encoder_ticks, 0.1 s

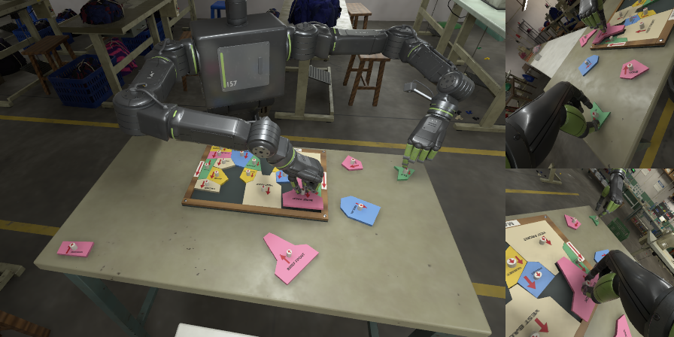R joints 93 20 -98 85 -72 47 156, 489 58 48, 1 2 -100, 13 99 2, 1, tips 15 33 124, 16 56 126, 6 44 64, -10 41 58, -21 41 52. L joints 84 77 -86 87 120 -62 -55, 473 391 48, 2 -3 -100, -55 83 -4, 15, tips 15 -26 125, 15 -68 126, 6 -44 74, -10 -40 66, -22 -39 59. Torso joints 305. Base. Camera 950 -190 608, -71 17 -69, 26 96 -3
3103,2276,935,3018,1225,2583,3821,1,15,33,124,16,56,126,6,44,64,-10,41,58,-21,41,52,3001,2922,1067,3041,3411,1342,1424,15,15,-26,125,15,-68,126,6,-44,74,-10,-40,66,-22,-39,59,305,0,0,2048

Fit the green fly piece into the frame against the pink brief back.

3101,2276,935,3017,1223,2580,3820,0,16,41,122,17,48,123,6,44,65,-10,42,58,-21,41,53,3001,2923,1067,3040,3411,1342,1423,14,15,-26,125,15,-67,126,6,-44,75,-10,-40,66,-21,-39,59,305,0,0,2048
